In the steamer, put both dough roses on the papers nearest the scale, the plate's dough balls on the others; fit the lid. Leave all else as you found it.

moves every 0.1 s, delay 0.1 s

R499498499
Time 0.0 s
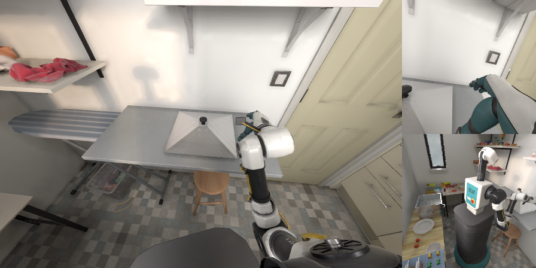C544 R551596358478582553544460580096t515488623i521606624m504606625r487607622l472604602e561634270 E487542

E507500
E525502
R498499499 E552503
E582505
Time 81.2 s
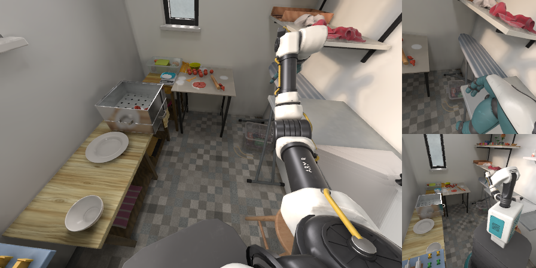C548 R597574410478595522571500571061t515509625i524585626m507585626r490540565l478539559e574578320 E478542

B476529421
B477527425
B478526428
B480524432
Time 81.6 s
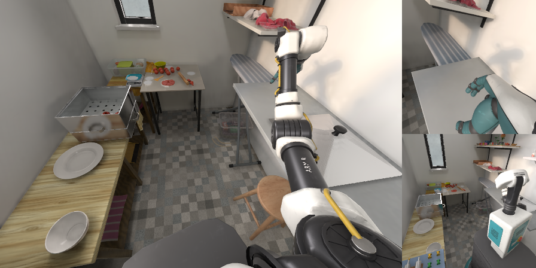C548 R597574410478595522571500571061t515509625i524585626m507585626r490540565l478539559e574578320 E478542

B480523435
B481521440
B482520444
B485518450
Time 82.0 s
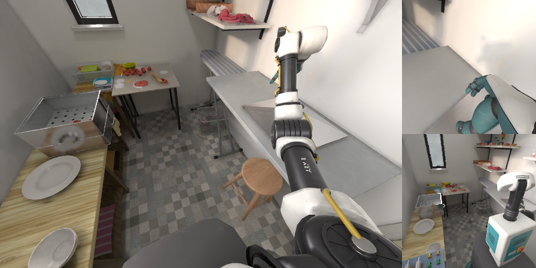C548 R597574410478595522571500571061t515509625i524585626m507585626r490540565l478539559e574578320 E478542

B486517454
B487515459
B489512466
B491509472
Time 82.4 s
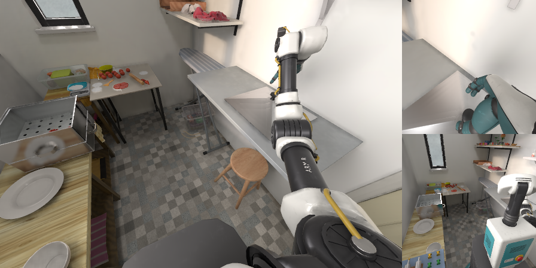C548 R597574410478595522571500571061t515509625i524585626m507585626r490540565l478539559e575578320 E478542

B493507478
B495506484
B497504491
hold
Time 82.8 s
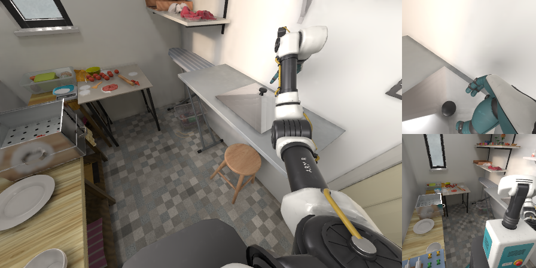C548 R597574410478595522571500571061t515509625i524585626m507585626r490540565l478539559e575578320 E478542

hold
hold
hold
hold
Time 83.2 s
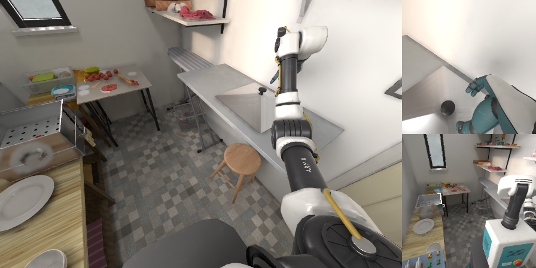C548 R597574410478595522571500571061t515509625i524585626m507585626r490540565l478539559e575578319 E478542

hold
hold
hold
R498503501
R495509505
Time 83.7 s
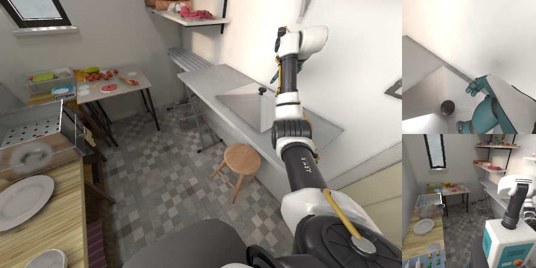C548 R597574410478595522571500571061t515509625i524585626m507585626r490540565l478539559e575578320 E478542

R492519509
R490525512
R490528512
R491527510
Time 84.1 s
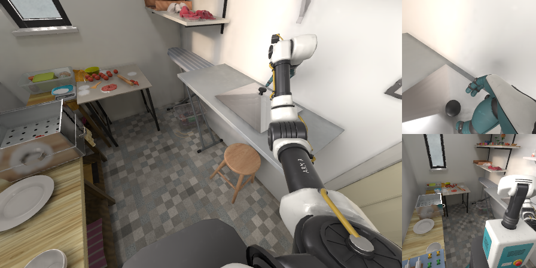C548 R594583415478595522571500571061t515509625i524585626m507585626r490540565l478539559e571581320 E478542

R493523506
R495517503
R496512501
R497509501
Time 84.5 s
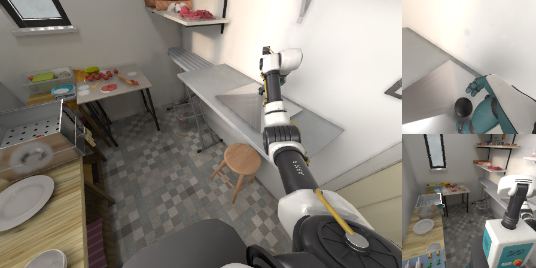C548 R592593418478595522571500571061t515509625i524585626m507585626r490540565l478539559e570585319 E478542

R498505500
hold
hold
Rt500505500i500496500m500495500
hold
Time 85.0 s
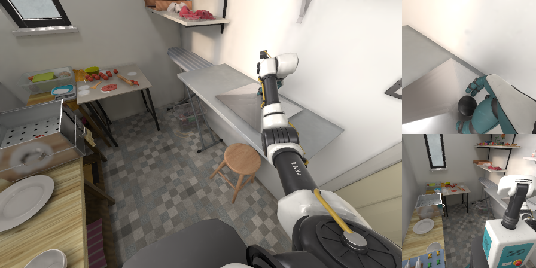C548 R591596419478595522571500571061t515509625i524585626m507585626r490540565l478539559e570585319 E478542

Rm500495500
Rt500504500i500495500m500495500
Rt500504500m500494500
Ri500494500m500494500
